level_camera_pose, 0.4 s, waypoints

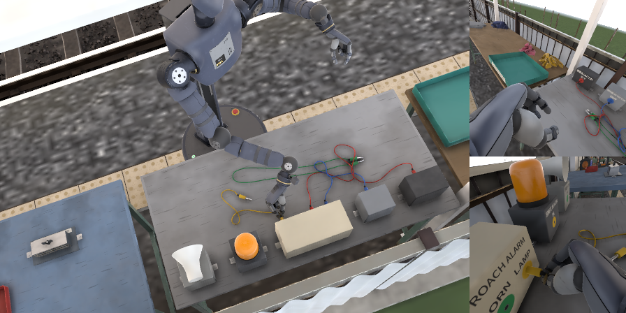R 32 1887 559, 26 71 -65, -93 0 -37, 0, tips 12 44 124, 17 53 126, 7 45 63, -10 43 56, -22 42 51. L 309 1668 1167, -6 66 -74, -100 0 9, 13, tips 15 -27 124, 15 -67 125, 7 -44 74, -10 -40 66, -21 -39 60. Base. Camera 1930, -8 91 40, 100 9 0
R508972390526571435407500463000t500500500i500500500m500500500r500500500l500500500 L577917542494566426400500509013t500500500i500500500m500500500r500500500l500500500 B500500500

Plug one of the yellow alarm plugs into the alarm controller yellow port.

R508971389527571434407500462000t506521491i504477489 L577917540493567426400500509013i499499500r500500499
